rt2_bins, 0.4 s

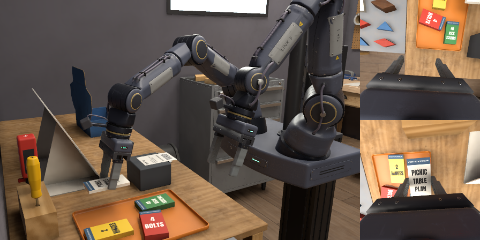R 668 42 105, 25 1 -97, 5 -100 0, 57. L 416 203 161, 34 0 -94, 1 -100 0, 85. Base. Camera 886 851 494, -45 -85 -26, -88 47 1

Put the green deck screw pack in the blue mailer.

0 77 80 166 128 120 125 150 152 100 110 128 138 128 71 128 128 128
